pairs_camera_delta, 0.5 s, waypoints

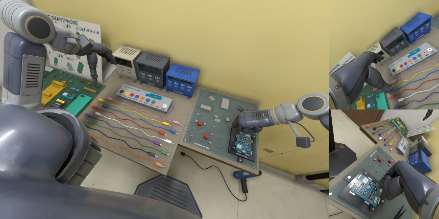R 312 95 551, 0 56 83, -96 -22 15, 0, tips 21 44 81, 17 49 125, 6 44 75, -10 40 66, -23 38 59. L -229 -150 504, 0 56 83, -37 77 -52, 96, tips 15 12 123, 21 -106 124, 4 -106 125, -13 -107 122, -28 -104 102. Base. Camera 568, 0 -56 -83

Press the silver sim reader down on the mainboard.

R: position x=+28 y=+36 z=-5 rotation rx=+0.1 ry=+3.9 rz=+5.8 thumb thumb_x=+0 thumb_y=+0 thumb_z=+0 index index_x=+0 index_y=-1 index_z=+0 middle middle_x=+0 middle_y=+0 middle_z=+0 ring ring_x=+0 ring_y=+0 ring_z=+0 little little_x=+0 little_y=+0 little_z=+0 | L: position x=+0 y=+0 z=-1 | base forward=+0 left=+0 turn_left=+0.0
